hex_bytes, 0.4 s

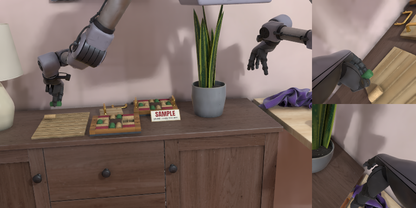R 433 313 1485, -2 100 0, -28 0 96, 96, tips 15 -12 123, 26 105 124, 5 106 125, -16 106 122, -40 102 103. L -453 426 1464, -20 98 1, -3 0 -100, 17, tips 15 -30 124, 22 -62 126, 5 -62 125, -12 -41 58, -27 -39 53. Base. Camera 499, -1 29 96, 100 3 0

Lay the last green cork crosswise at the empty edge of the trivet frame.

800800800800800800000800800800800800800800800800800800800800800800ACB9056748D08B2B68F9A8008008008008008008008008007FD7DE7E57FD7F67EB800800800
